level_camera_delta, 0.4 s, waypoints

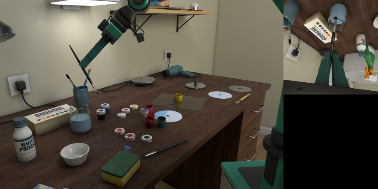R -199 132 734, -70 71 -6, 13 5 -99, 7. Camera 377, -1 32 95, 100 2 0

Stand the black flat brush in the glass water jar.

R442510493494507512493
